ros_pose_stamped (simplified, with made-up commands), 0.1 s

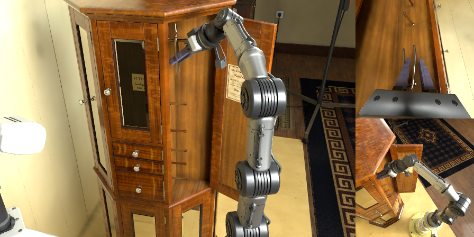R 439 -64 1306, 74 22 -64, -21 97 9, 22. Camera -443 463 1725, 73 -44 -52, -52 -85 -1
pose: {position: {x: 0.4395, y: -0.0639, z: 1.3055}, orientation: {x: -0.074, y: 0.903, z: 0.086, w: 0.414}}
gripper: {position: 0.0220}

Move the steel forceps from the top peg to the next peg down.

pose: {position: {x: 0.4390, y: -0.0631, z: 1.3055}, orientation: {x: -0.074, y: 0.903, z: 0.086, w: 0.414}}
gripper: {position: 0.0000}
